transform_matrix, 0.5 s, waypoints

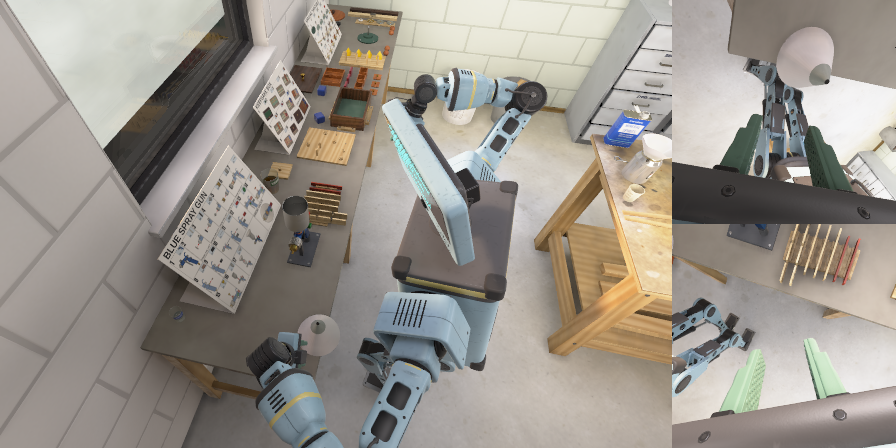R 269 -415 1222, 26 21 -94, 65 -76 1, 40. L 309 340 1045, -15 -42 -89, 25 -89 38, 44. Base. Camera 103 619 2079, 22 -57 -79, -93 -36 1
right matrix: 0.718 0.647 0.257 0.269 0.613 -0.762 0.208 -0.415 0.330 0.008 -0.944 1.222; gripper: 0.040
left matrix: 0.956 0.253 -0.145 0.309 0.171 -0.889 -0.424 0.340 -0.236 0.381 -0.894 1.045; gripper: 0.044
base: 0.000 0.000 0.000

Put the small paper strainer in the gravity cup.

right matrix: 0.717 0.647 0.259 0.268 0.613 -0.762 0.208 -0.415 0.332 0.010 -0.943 1.222
left matrix: 0.957 0.253 -0.145 0.308 0.171 -0.890 -0.422 0.340 -0.236 0.379 -0.895 1.046
base: -0.090 0.041 0.309
